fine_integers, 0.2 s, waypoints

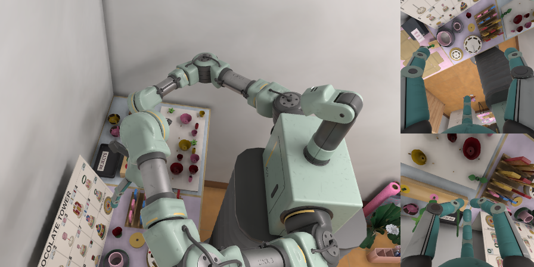R 497 -266 186, -9 7 -99, 19 98 5, 15, tips 0 -15 147, 13 8 147, -13 8 146. L 446 99 519, 0 0 -100, 0 -100 0, 142, tips 0 82 147, 71 -41 147, -71 -41 147. Base. Camera 381 515 1291, -6 -62 -78, -99 -4 11
49676,-26645,18604,-2849,-30351,-962,1458,0,-1542,14681,1298,762,14653,-1327,781,14618,44614,9917,51942,-31409,-41,45,14210,0,8200,14657,7110,-4104,14653,-7108,-4104,14653,0,0,0

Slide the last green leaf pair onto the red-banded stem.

47409,-23955,15836,-7895,-29257,-1647,1462,0,-1557,14690,1328,792,14669,-1355,810,14635,44609,9910,51975,-31419,-42,29,14210,0,8202,14656,7110,-4104,14652,-7108,-4105,14653,-6,32,-11
